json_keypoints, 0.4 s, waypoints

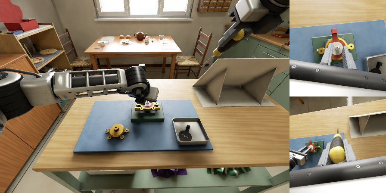R 481 -302 372, 58 1 -82, 2 -100 0, 29. L 524 -58 120, 51 -23 -83, -41 -91 0, 25. Base. Head -6 40. Camera 124 -8 478, 76 -8 -65, -10 -100 0
{"right": {"points": [411.7, -303.9, 469.7, 480.2, -278.0, 371.6, 481.4, -326.9, 371.6]}, "left": {"points": [463.1, -31.0, 219.5, 514.9, -78.8, 119.9, 533.2, -38.1, 119.8]}, "base": [0.0, 0.0, 0.000], "head": [-0.099, 0.704]}

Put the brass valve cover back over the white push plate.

{"right": {"points": [411.3, -304.0, 470.1, 480.1, -283.0, 372.1, 481.1, -321.9, 372.1]}, "left": {"points": [456.5, -21.3, 252.2, 508.3, -69.2, 152.6, 526.7, -28.5, 152.6]}, "head": [-0.100, 0.704]}
